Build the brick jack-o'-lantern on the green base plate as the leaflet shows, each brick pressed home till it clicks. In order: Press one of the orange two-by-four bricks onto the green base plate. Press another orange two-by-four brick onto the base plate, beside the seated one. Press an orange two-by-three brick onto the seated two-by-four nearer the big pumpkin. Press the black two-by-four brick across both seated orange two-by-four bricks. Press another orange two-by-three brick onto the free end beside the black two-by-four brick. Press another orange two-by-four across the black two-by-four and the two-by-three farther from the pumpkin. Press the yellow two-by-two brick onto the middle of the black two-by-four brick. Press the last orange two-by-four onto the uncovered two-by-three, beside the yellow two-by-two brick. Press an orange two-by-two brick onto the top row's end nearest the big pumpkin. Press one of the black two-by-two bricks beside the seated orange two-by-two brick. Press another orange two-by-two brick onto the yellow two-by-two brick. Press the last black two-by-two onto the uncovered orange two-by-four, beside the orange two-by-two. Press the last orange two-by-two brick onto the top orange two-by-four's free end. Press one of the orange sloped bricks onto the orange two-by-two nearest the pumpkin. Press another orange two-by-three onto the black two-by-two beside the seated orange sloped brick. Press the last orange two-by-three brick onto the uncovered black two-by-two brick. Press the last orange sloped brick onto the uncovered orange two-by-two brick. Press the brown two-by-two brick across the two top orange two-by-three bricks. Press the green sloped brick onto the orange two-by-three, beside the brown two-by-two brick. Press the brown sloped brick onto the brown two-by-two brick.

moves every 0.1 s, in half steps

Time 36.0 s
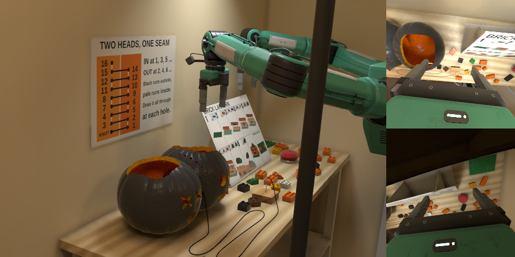C513 R561568738500600500557500582110e650526763 L519571625501600500557500582110e559529542

R503498500 L503498500
R503494500 L503492500
R503482500e496486496 L503480500e497484506
R503466500e497470497 L504466501e497468506
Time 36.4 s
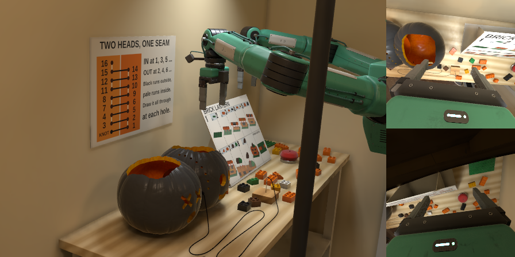C513 R560565739500600500557500582110e650525763 L519568625501600500557500582110e559527542

R506452500e496460496 L504454501e497458506
R506450500e496462496 L503450500e497458506
R503454500e496462496 L503452500e497460506
R501460501e496462496 L503458500e497460506
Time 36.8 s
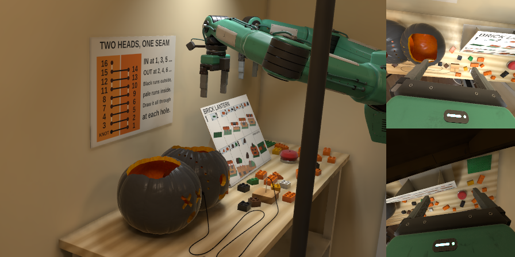C513 R561555738500600500557500582110e650515762 L519558624501600500557500582110e559518543

R503460500e496464496 L503458500e497460506
R503460500e494466497 L504460501e497462506
R504458501e496464499 L504460501e497460506
R504458501e497460497 L503458500e497458506
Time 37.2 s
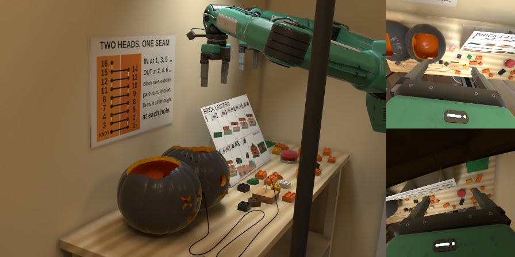C513 R561546739500600500557500582110e650507762 L519549624501600500557500582110e559509543

R504464501e497464497 L503462500e497460506
R503476500e496474499 L504474501e496468504
hold
hold
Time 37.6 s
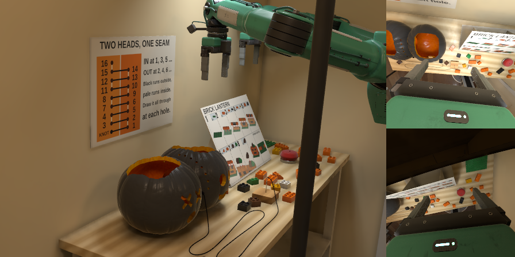C513 R561542738500600500557500582110e650500763 L519545625501600500557500582110e559503542

hold
hold
hold
B500502502
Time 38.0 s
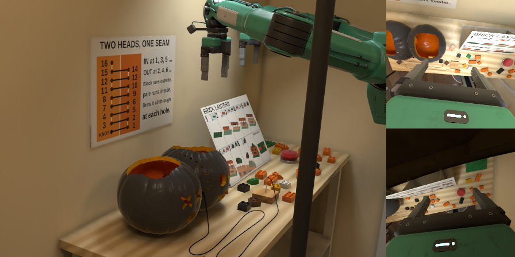C513 R560542738500600500557500582110e650501763 L519545624501600500557500582110e559503542

B499511512
B497525526
L497502489 B496538539
B495548549
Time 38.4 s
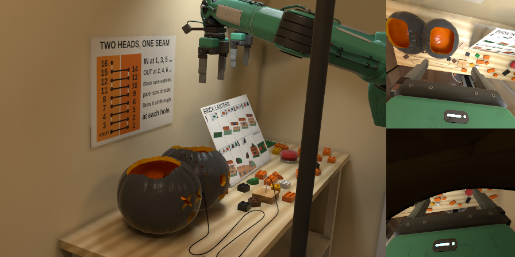C513 R546542715500600500550500587110e635501750 L515545598501600499549500587110e562503524

B494554555
B493555556
B493551553
B494544546
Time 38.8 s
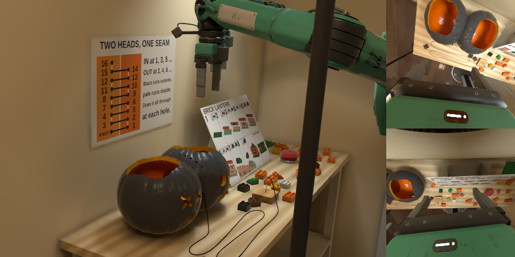C513 R523542667501600501535499594110e606501718 L512546546501600500534499594110e571503482

R507498510 B496533534
B498519520
B501509510
B506512514
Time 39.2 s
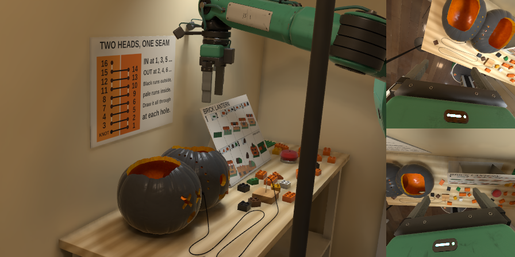C513 R518542651500600500529500596110e596501703 L513545530501600500528500596110e577503465

B512524528
B517536541
B520546551
B522552557
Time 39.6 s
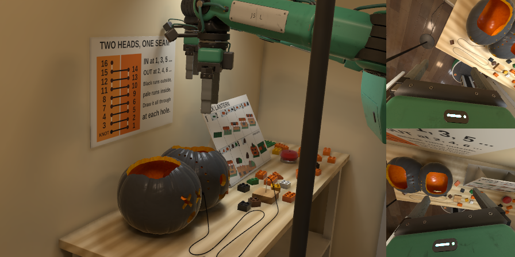C513 R498543613501600500516500599110e572501679 L510546493501600500515500599110e582503441

B522551557
B519546552
B516537543
B511526529
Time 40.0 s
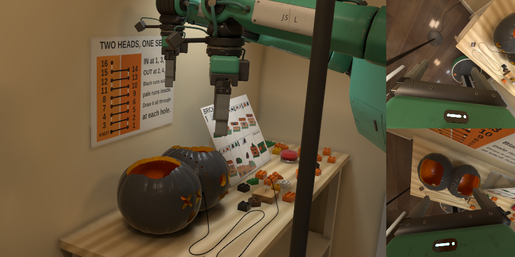C513 R485542571500600501501499600110e546501645 L514546453501600501501499600110e593503411

B506512515
hold
hold
hold
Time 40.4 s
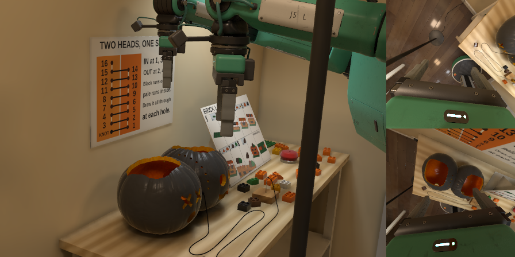C513 R484542569500600500500500600110e543501639 L515545452501600500499500600110e595503406

hold
hold
hold
hold
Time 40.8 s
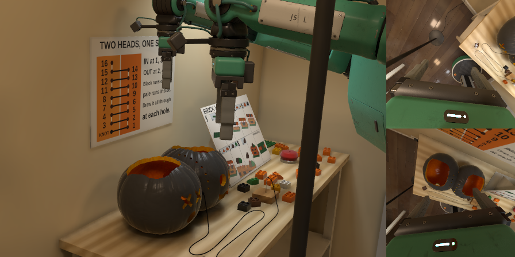C513 R483542567500600501500499600110e542501638 L515546450501600501499499600110e595503406

hold
hold
R516510512500516500460
R529522524500530500460
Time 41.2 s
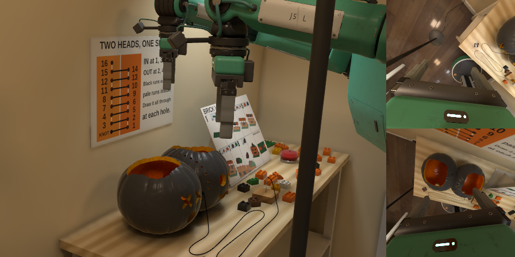C513 R485544569500600500508499600100e543501640 L515545450501600500499500600110e595503406

R544536543500536500460
R558546556500536500460
R565554560500536500471
R566554558499536499500
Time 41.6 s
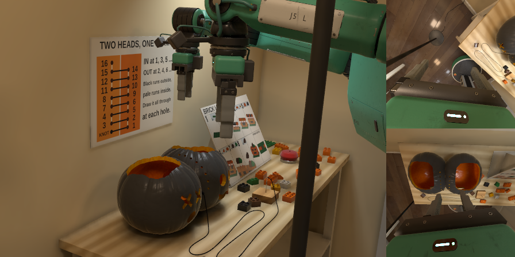C513 R498555580500600501535500594041e547505656 L515545451501600500499500600110e595503406

R566556558499536499500
R566556558500534500500
R566556561500534500500e538520571
R566556561499536499500
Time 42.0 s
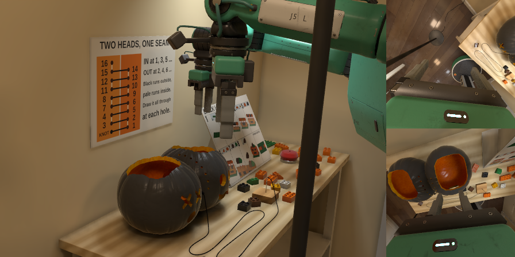C513 R512568593500600500559500581041e555510673 L515545450501600500499500600110e595503406

R565554560499536499500
R566554558500536500500
R566556558500536500500
R568556559501536499500
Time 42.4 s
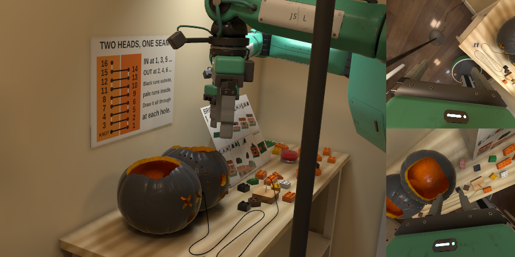C513 R526581606500600500579500561041e565516688 L515545450501600500499500600110e595503406

R565554560501534499500
R565556560500534500500
R566556558500536500500e560520550
R568556559499536499500
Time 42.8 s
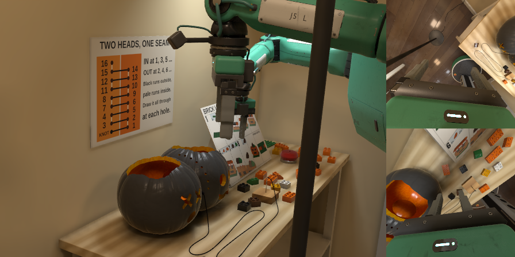C513 R540593619500600500593500538041e578521700 L515545451501600500499500600110e595503406

R566554558500536500500
R566556558500536500500
R565556560500534500500
R565556560500534500500
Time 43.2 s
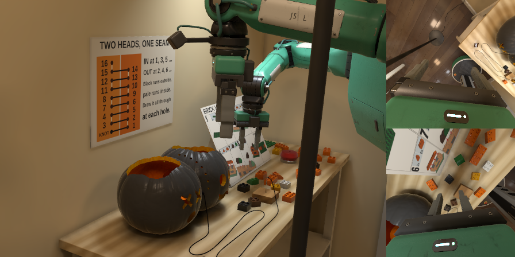C513 R554606632500600500599500512041e595527710 L515545451501600500499500600110e595503406

R566556558500536500500
R566556558501536499500
R565556557500536500500
R563556555500536500500
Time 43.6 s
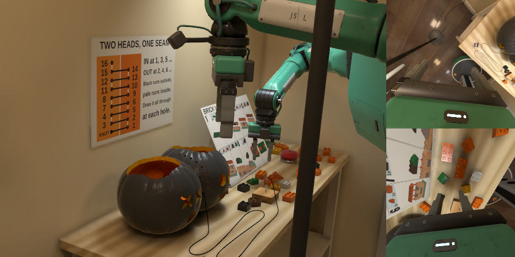C513 R568619644500600500599500483041e614530716 L515545451501600500499500600110e595503406

R557554550500534500500
R550550543500534500500
R537540531500536500500
R525532520500534500500
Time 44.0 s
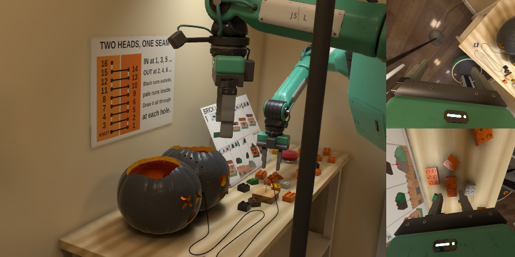C513 R578629652500600500591500458041e626530718 L515545451501600500499500600110e595503406

R512518511500520500500
hold
hold
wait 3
R503498497
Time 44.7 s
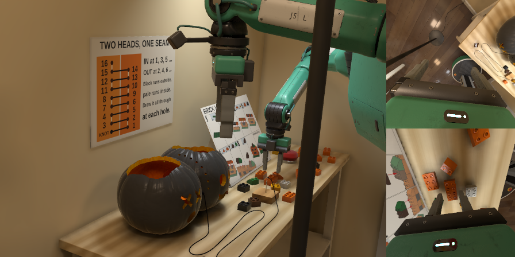C513 R578631653500600500588500453041e627530718 L515545451501600500499500600110e595503406

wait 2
R501498501
hold
R501500501
R501514499
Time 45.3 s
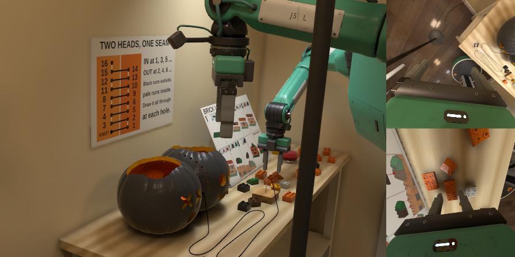C513 R578631653500600500588500453041e627530718 L515545451501600500499500600110e595503406

R501528496
R500532497
R503530500
R503522500
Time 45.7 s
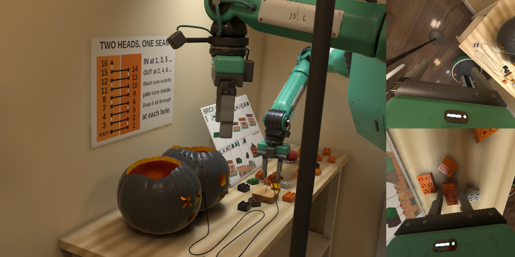C513 R578638653500600500588500453041e622533718 L515545451501600500499500600110e595503406

R503514500
hold
hold
R500500500500502500460
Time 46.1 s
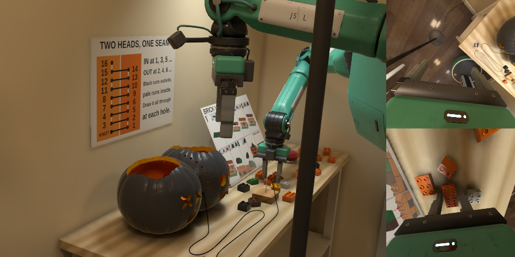C513 R578639653500600500588500453041e621533718 L515545451501600500499500600110e595503406

hold
hold
hold
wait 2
R503490500
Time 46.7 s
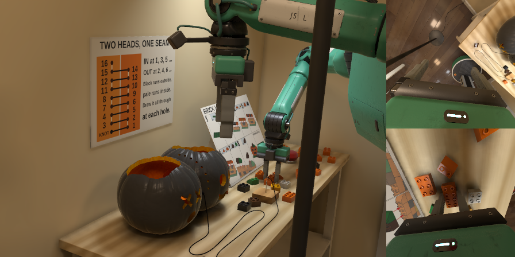C513 R578639653500600500588500452030e621533717 L515545451501600500499500600110e595503406

R503480500
R503466500
R507452504
R519434518
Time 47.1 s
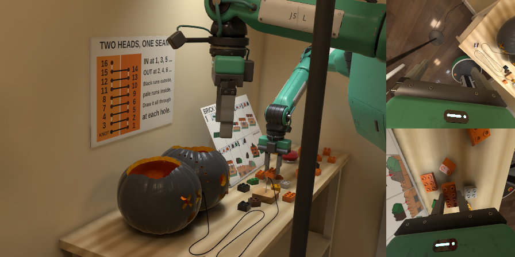C513 R579631654500600500588500452030e626531718 L515545451501600500499500600110e595503406

R534422531
R553432549500502500500e626472499 Le494500503
R566452561e642474487
R575472566500502500500e645474475
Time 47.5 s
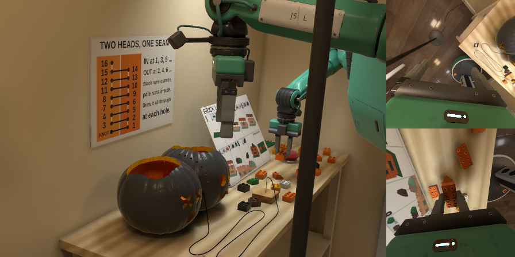C513 R591618665500600499587500451030e653524718 L515545451501600500499500600110e595503406

R578484572
R578492572501502499500
R580498573
R580500573500502500500e601464446
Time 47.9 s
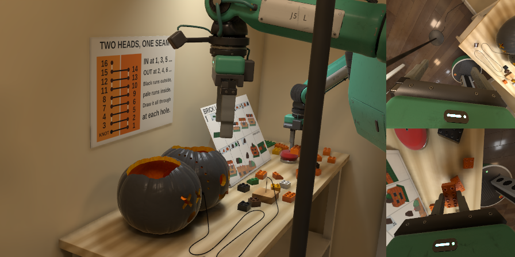C513 R608617681500600500587500450030e681516709 L515545451501600500499500600110e595503407

R578498572
R578498572500502500500
R577498573e556464451
R568498579500502500500e548472457
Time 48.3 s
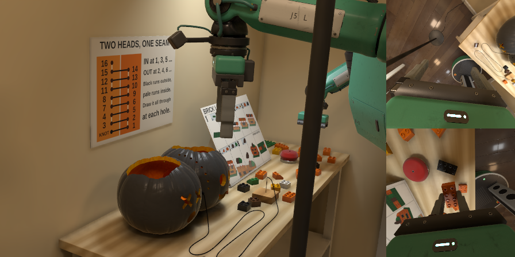C513 R624616697500600499586500449030e698507697 L515545451501600500499500600110e595503407

R557500585500504500500e530480470
R538500595e509492490
R514498600e493506507
R487498600501502499500e473516527
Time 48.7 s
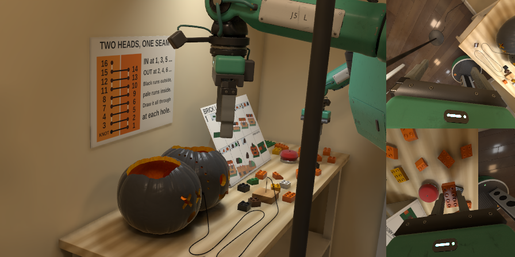C513 R630616718500600499585500448030e701505694 L515545451501600500499500600110e595503407

R466500596e459524539
R449500589e449526543
R438498582501502501500e442530545
R433498579e438528544
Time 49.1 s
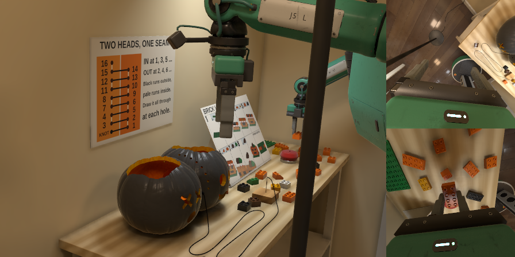C513 R618616737500600499584500446030e691511703 L515545451501600500499500600110e595503407

R434498578501502501500e430528544
R432498576500502500500e427530541
R432498576e425528537
R432502576501502501500e419526535
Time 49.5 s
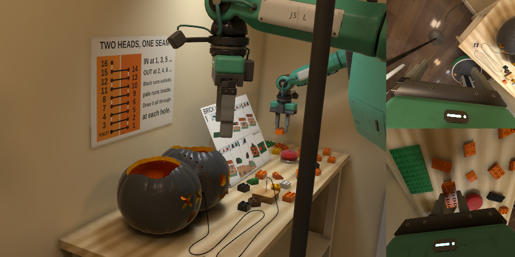C513 R603617755500600498584499445030e675517712 L515545451501600500499500600110e595503407

R432504576e414528532
R435512574503502500500e408532529
R439524569501502499500
R449538559
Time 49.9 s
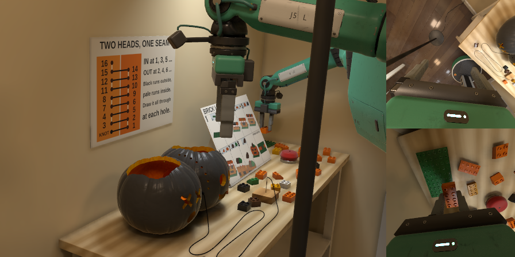C513 R588621771500600498583499444030e654524718 L515545451501600500499500600110e595503407

R462548544501502501500
R480548525
R493540510503502500500
R501520501
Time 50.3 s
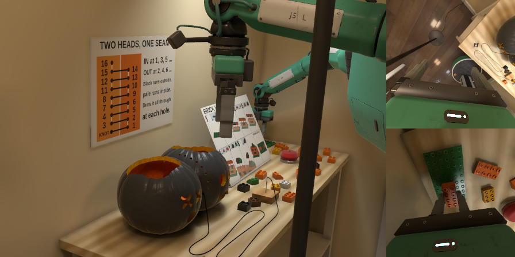C513 R583631776500600499582499443030e639527719 L515545451501600500499500600110e595503406

R504504498
hold
R501498499
hold
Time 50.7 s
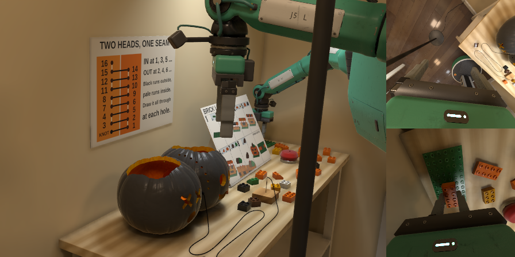C513 R584631776500600499582499443030e638527719 L515545451501600500499500600110e595503406

hold
hold
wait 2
R497512494
R493526490
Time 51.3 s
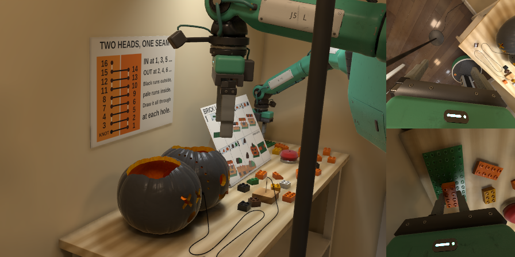C513 R583633776500600499582499443030e637528719 L515545451501600500499500600110e595503406

R493522493503500500500
R500512497
R501504499
R501502499
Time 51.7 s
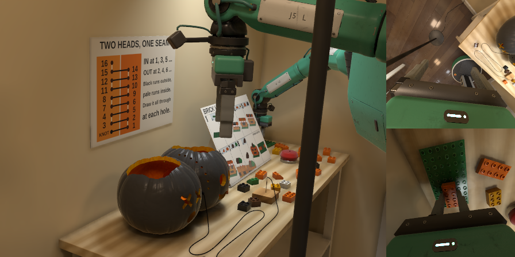C513 R582637775500600500582500443030e635528719 L515545451501600500499500600110e595503406

R501502499
R501504499
R501510499
R501520499
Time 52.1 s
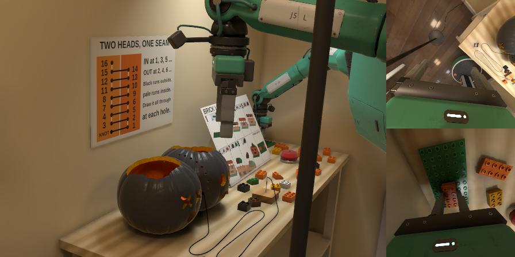C513 R582637775500600500582500443030e633529719 L515545451501600500499500600110e595503406

R501526499
R501534499
R501532499
R501530499
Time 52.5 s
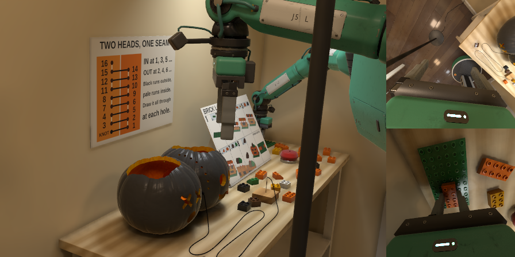C513 R582638775499600501582501443031e631530719 L515546449501600501499499600110e595503407

R501518499
R501506499
R501504499
hold
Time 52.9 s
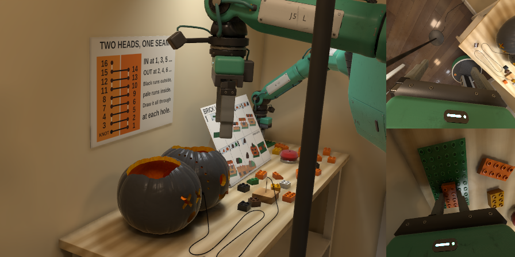C513 R582638775500600500582500443030e633529719 L515545451501600500499500600110e595503407

hold
hold
R501500501500500500500
hold
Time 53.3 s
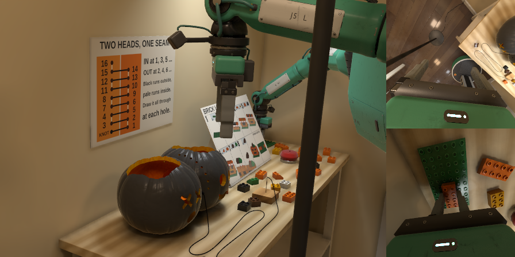C513 R582638775500600500582500443030e633529719 L515545451501600500499500600110e595503406

hold
hold
R501498499
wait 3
R501498499500500500519
hold
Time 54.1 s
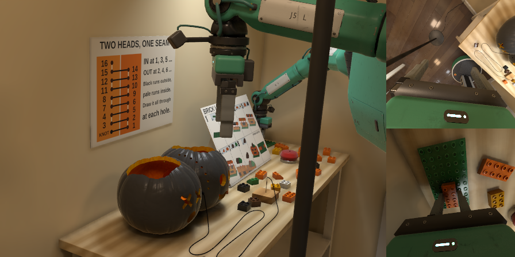C513 R582638775500600500582500443045e633529719 L515545451501600500499500600110e595503406

hold
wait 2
R503496497
R501494496499500501500
R501482496
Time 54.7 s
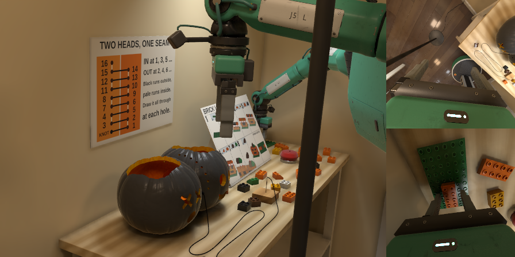C513 R582638775500600500582500443049e633529719 L515545451501600500499500600110e595503406

R503464497
R516448485500498500500
R538438470500494500500
R558444455500492500500
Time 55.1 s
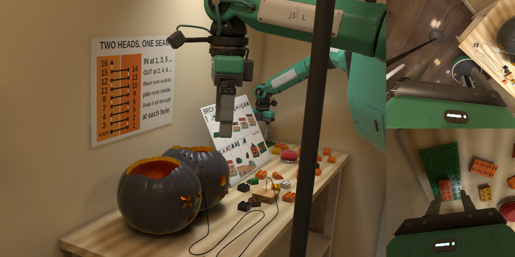C513 R586628772499600500583500445049e646525719 L515545451501600500499500600110e595503406

R573462442500490500500
R579480434499490499500e600476477
R584490433499490499500
R584496433500490500500
